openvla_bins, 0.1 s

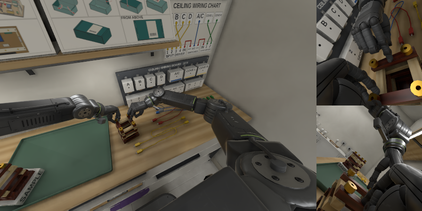R -146 72 578, -53 77 35, -70 -17 -70, 0, tips 17 37 67, 14 43 105, 5 37 62, -9 33 56, -18 32 50. L -224 77 560, 0 73 69, -47 61 -64, 6, tips 14 -28 104, 21 -47 105, 2 -47 105, -8 -35 48, -18 -34 43. Base. Head -25 44. Camera 567, 0 -72 -69

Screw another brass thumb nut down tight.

128 128 128 128 128 128 0 128 128 128 128 128 128 128 128 128 128 128 128 128 128 128 128 128 128 128 147 147 0 128 128 128 128 129 128 128 128 128 128 128 128 128 128 128 128 128 128 128 128
